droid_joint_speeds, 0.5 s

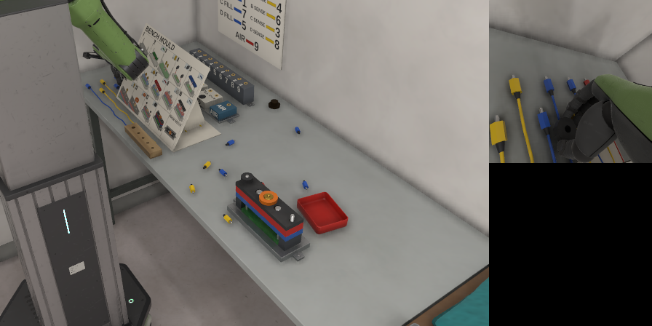R joints -3 33 83 -61 53, 428 -469 31, -8 -7 -99, 68 -73 0, 28, tips 15 25 124, 24 69 126, 6 66 125, -10 42 57. Torso joints 835. Base. Camera -1374 286 1085, 64 -48 -60, -58 -81 2

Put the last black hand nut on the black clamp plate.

[0.19, 0.16, 0.42, -0.75, 0.12, 0.87, -0.001, 0.012, -0.004, 0.000, -0.006, -0.002, 0.000, -0.003, -0.001, -0.002, 0.002, -0.002, 0.000, 0.000, 0.000, 0.000]
